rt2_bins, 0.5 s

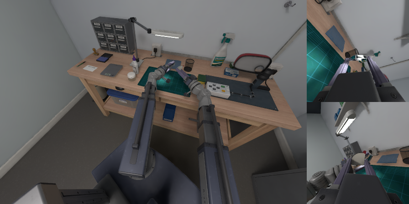R 602 344 198, 34 94 9, 83 -25 -50, 41. L 676 460 150, 99 7 -11, 13 -30 94, 57. Camera 17 52 632, 47 42 -78, 67 -74 0

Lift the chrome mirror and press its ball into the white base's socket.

0 137 154 116 111 118 124 156 116 147 146 74 105 151 104
